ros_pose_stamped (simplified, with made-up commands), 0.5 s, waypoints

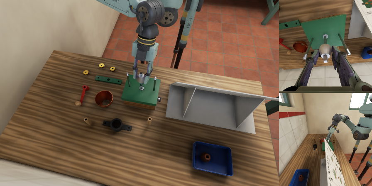R 582 -61 195, 36 -6 -93, 19 98 1, 39. Base. Camera 932 11 725, -45 -11 -89, -19 98 -2
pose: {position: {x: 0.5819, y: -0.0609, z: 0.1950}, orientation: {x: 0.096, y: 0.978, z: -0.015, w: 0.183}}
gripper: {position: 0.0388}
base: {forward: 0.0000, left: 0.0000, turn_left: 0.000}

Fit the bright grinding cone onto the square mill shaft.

pose: {position: {x: 0.5813, y: -0.0605, z: 0.1367}, orientation: {x: 0.096, y: 0.978, z: -0.014, w: 0.183}}
gripper: {position: 0.0331}
base: {forward: -0.0001, left: 0.0000, turn_left: 0.000}
